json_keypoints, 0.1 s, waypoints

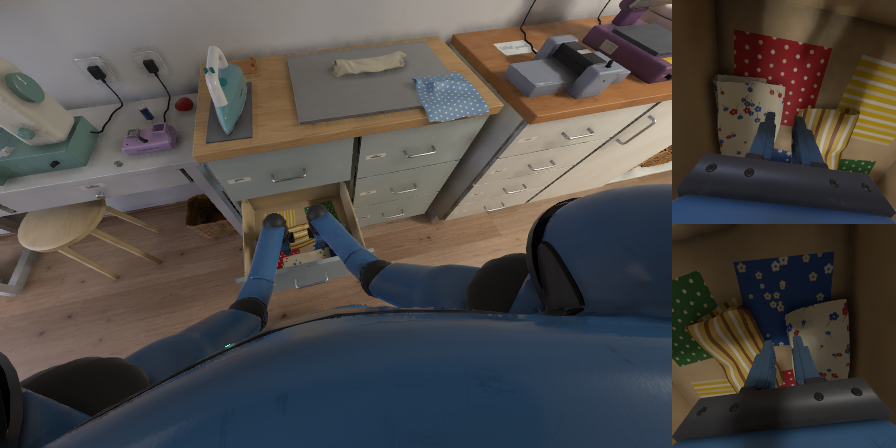R 498 -41 441, -1 1 -100, -100 1 1, 26. L 496 105 439, -1 0 -100, 100 0 -1, 26. Base. Camera 93 -15 1334, 47 -11 -88, -23 -97 0
{"right": {"points": [498.3, -42.5, 560.5, 520.4, -41.5, 440.4, 474.6, -41.3, 440.7]}, "left": {"points": [497.3, 105.4, 559.1, 519.3, 105.4, 438.9, 473.7, 105.3, 439.2]}, "base": [0.0, 0.0, 0.000]}

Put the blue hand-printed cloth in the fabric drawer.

{"right": {"points": [496.5, -42.9, 572.4, 521.2, -41.9, 452.7, 475.4, -41.7, 452.1]}, "left": {"points": [493.6, 105.5, 571.6, 519.7, 105.0, 452.2, 474.1, 104.9, 451.0]}, "base": [0.0, 0.7, 0.000]}
